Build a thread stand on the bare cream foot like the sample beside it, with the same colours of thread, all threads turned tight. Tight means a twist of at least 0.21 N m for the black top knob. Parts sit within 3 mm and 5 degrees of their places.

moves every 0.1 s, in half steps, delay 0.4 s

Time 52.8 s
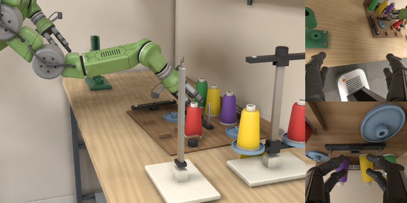C518 R532609583562574525463500593045t518469646i518531646m482531646r482470646e418565552 L406576662562576479512464407126t518574647i518426647m482426647r482574647e340567614

hold
R508510504
R519522509
R525530511
R527530510
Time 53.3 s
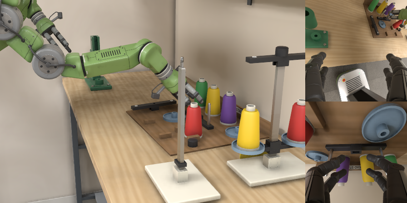C518 R533609583562574525463500593045t518469646i518531646m482531646r482470646e418565552 L406576662562576479512464407126t518574647i518426647m482426647r482574647e340567614

R524528510
R517522507
R508512504
hold
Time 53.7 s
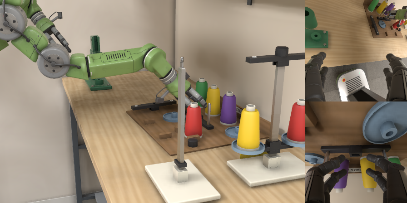C518 R537614584562575525463500593045t518469646i518531646m482531646r482470646e422564553 L406576662562576479512464407126t518574647i518426647m482426647r482574647e340567614

hold
hold
hold
hold
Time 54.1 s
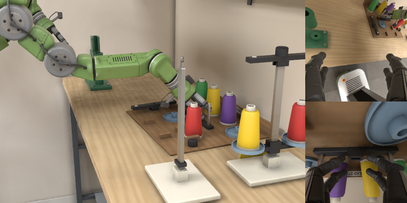C518 R541618586562574525463500593045t518469646i518530646m482531646r482470646e427564554 L406576662562576479512465407126t518574647i518426647m482426647r482574647e340566614

R499500498t500505500i500495500m500495500r500505500
Rt500511500i500489500m500489500r500510500
Rt500512500m500488500r500511500
R500500500t500511500i500488500m500489500r500511500
R500500500t500502499i500498499m500498499r500501499
Rt500506497i500490496m500493497r500506497
